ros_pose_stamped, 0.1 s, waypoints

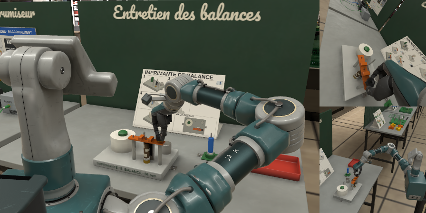R 582 -118 148, 1 1 -100, 85 53 1, 13, tips 16 27 124, 15 66 125, 7 44 63, -10 42 57, -22 41 51. Base. Camera -319 -221 572, 94 11 -33, 11 -99 0
pose: {position: {x: 0.5822, y: -0.1181, z: 0.1482}, orientation: {x: 0.483, y: 0.876, z: 0.007, w: 0.000}}
gripper: {position: 0.0131}
thumb: {thumb_x: 0.0158, thumb_y: 0.0273, thumb_z: 0.1241}
index: {index_x: 0.0152, index_y: 0.0662, index_z: 0.1254}
middle: {middle_x: 0.0068, middle_y: 0.0445, middle_z: 0.0629}
ring: {ring_x: -0.0098, ring_y: 0.0417, ring_z: 0.0566}
little: {little_x: -0.0219, little_y: 0.0414, little_z: 0.0512}
base: {forward: 0.0000, left: 0.0000, turn_left: 0.000}

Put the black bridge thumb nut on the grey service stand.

pose: {position: {x: 0.5829, y: -0.1186, z: 0.1495}, orientation: {x: 0.495, y: 0.869, z: 0.006, w: 0.003}}
gripper: {position: 0.0000}
thumb: {thumb_x: 0.0158, thumb_y: 0.0312, thumb_z: 0.1231}
index: {index_x: 0.0162, index_y: 0.0622, index_z: 0.1244}
middle: {middle_x: 0.0068, middle_y: 0.0448, middle_z: 0.0622}
ring: {ring_x: -0.0098, ring_y: 0.0421, ring_z: 0.0562}
little: {little_x: -0.0213, little_y: 0.0408, little_z: 0.0515}
base: {forward: 0.0004, left: 0.0004, turn_left: 0.000}
